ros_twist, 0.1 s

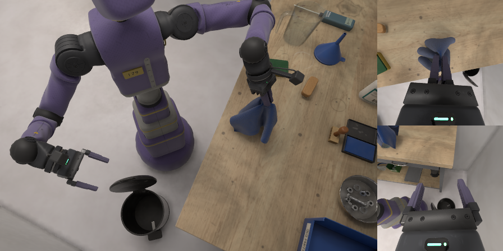R 364 -200 1110, 54 71 -45, 83 -54 13, 68. L 336 325 1115, 49 27 -83, 48 -88 0, 5. Camera 548 -5 1723, -34 12 -93, 36 93 -1

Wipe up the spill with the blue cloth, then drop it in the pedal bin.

right_twist: {linear: {x: 0.000, y: 0.000, z: 0.000}, angular: {x: 0.00, y: 0.00, z: 0.00}}
right_gripper: {position: 0.068}
left_twist: {linear: {x: -0.042, y: 0.015, z: -0.177}, angular: {x: -0.08, y: 0.20, z: 0.14}}
left_gripper: {position: 0.004}
